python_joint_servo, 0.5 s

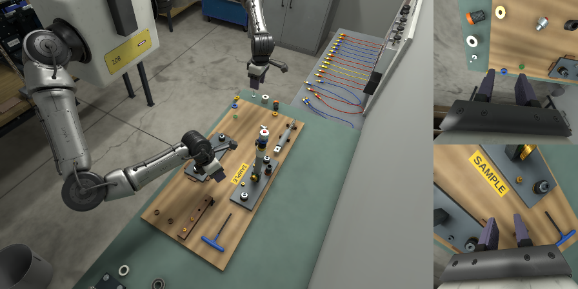R joints 45 34 -72 106 39 -73 8, 490 -102 90, 33 18 -92, 83 -52 20, 31. L joints 81 65 -102 116 77 -74 53, 432 327 183, 0 0 -100, -1 -100 0, 40. Torso joints 472. Base. Camera 754 -534 865, -33 54 -77, 86 51 -1
right.servo_j([0.787, 0.601, -1.263, 1.858, 0.676, -1.268, 0.146])
right.gripper.move(0.031)
left.servo_j([1.417, 1.128, -1.784, 2.031, 1.347, -1.289, 0.932])
left.gripper.move(0.040)
torso.move(0.472)
base.move(0.000, 0.000, 0.000)

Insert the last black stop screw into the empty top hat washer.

right.servo_j([0.769, 0.562, -1.092, 1.633, 0.871, -1.490, 0.611])
left.servo_j([1.416, 1.127, -1.784, 2.030, 1.347, -1.289, 0.932])
